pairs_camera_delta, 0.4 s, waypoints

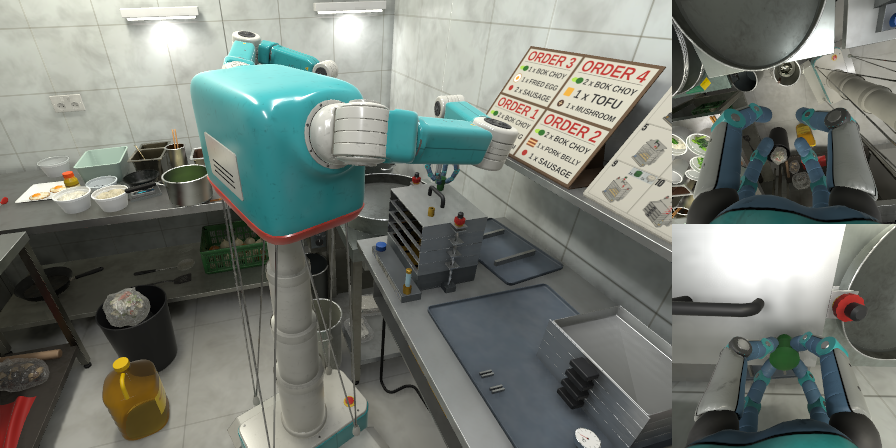R 321 -139 1156, 3 86 52, 49 -46 74, 24, tips 0 -17 123, 18 0 122, 0 20 123, -19 0 123. L -30 -315 1346, 2 86 52, 75 33 -57, 40, tips 0 26 123, 26 0 123, 0 -27 123, -27 0 123. Base. Camera 746, -2 -86 -52

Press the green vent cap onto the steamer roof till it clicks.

R: position x=+0 y=+8 z=+5 grip=-14 thumb thumb_x=+0 thumb_y=+26 thumb_z=-17 index index_x=-33 index_y=+0 index_z=-25 middle middle_x=-1 middle_y=-37 middle_z=-27 ring ring_x=+35 ring_y=+0 ring_z=-26 | L: position x=+0 y=+0 z=+0 grip=+1 thumb thumb_x=+0 thumb_y=+0 thumb_z=+0 index index_x=+1 index_y=+0 index_z=+0 middle middle_x=+0 middle_y=+0 middle_z=+0 ring ring_x=+0 ring_y=+0 ring_z=+0 | base forward=+0 left=+0 turn_left=+0.0
